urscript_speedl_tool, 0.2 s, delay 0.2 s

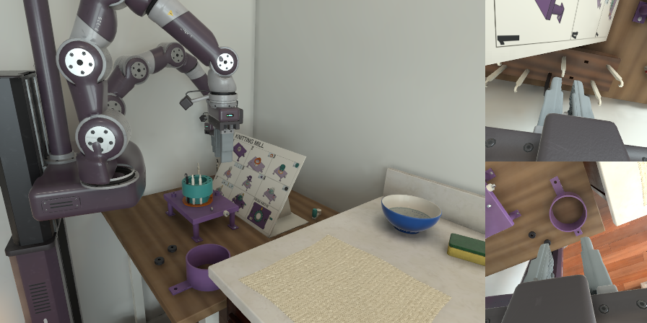R -45 246 783, 0 100 0, 37 0 -93, 36. L -107 414 1394, 3 100 -5, -81 -1 -59, 13. Base. Camera 599, 0 32 95, 100 -1 0

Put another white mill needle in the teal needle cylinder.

speedl(in_tool([-0.001, 0.002, 0.000, 0.00, 0.00, 0.00]), a=5) # right
rq_move(156) # right
speedl(in_tool([-0.002, 0.000, 0.058, 0.00, 0.00, 0.00]), a=5) # left
rq_move(220) # left
set_base([0.000, 0.000, 0.00])
